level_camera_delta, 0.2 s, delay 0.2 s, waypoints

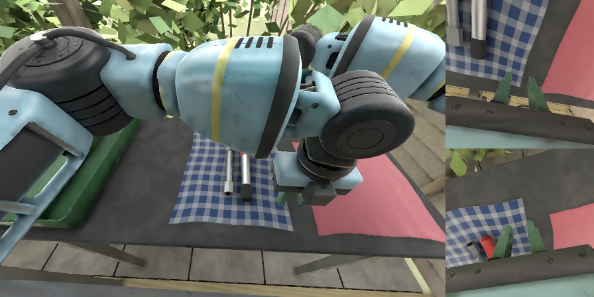R 149 319 354, 0 100 1, 100 0 -5, 26. L 139 315 140, 0 100 0, 100 0 -6, 29. Base. Head 3 49. Camera 1220, 0 75 66, 100 0 0

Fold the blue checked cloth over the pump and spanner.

R505535499501500500500 L499535504500500500497 B500500500 E500500
